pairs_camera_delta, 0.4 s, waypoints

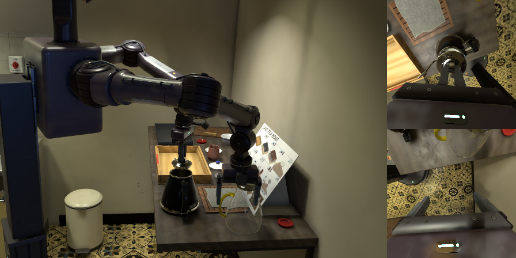R 141 232 1212, -5 95 31, 100 4 6, 110. L -45 111 1480, -6 95 31, -34 27 -90, 13. Base. Camera 1640, 6 -95 -31

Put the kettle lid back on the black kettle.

R: position x=+0 y=+0 z=+0 | L: position x=-2 y=+12 z=+5 rotation rx=+0.0 ry=+0.0 rz=-0.1 grip=-13 | base forward=+0 left=+0 turn_left=+0.0
